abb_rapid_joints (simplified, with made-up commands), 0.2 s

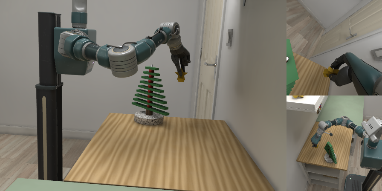R joints 80 44 -63 107 83 -72 -21, 552 -55 238, 30 -9 -95, 26 97 -1, 9, tips 15 33 124, 25 55 126, 7 58 125, -10 43 56, -22 42 51. Torso joints 628. Base. Camera 439 -1417 409, -4 98 -21, 100 5 5
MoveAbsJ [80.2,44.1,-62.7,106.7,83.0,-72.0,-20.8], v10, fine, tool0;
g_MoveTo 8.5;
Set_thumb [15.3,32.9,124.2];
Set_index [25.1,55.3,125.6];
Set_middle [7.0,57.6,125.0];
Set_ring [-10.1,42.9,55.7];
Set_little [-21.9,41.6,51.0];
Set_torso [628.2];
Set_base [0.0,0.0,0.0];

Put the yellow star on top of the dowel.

MoveAbsJ [83.8,47.1,-60.0,114.0,85.5,-76.8,-12.7], v300, fine, tool0;
g_MoveTo 0.0;
Set_thumb [18.8,54.9,116.1];
Set_index [21.6,43.1,120.7];
Set_middle [5.9,47.8,120.1];
Set_ring [-10.2,43.5,55.5];
Set_little [-21.5,41.7,50.8];
Set_base [0.0,-0.1,0.0];
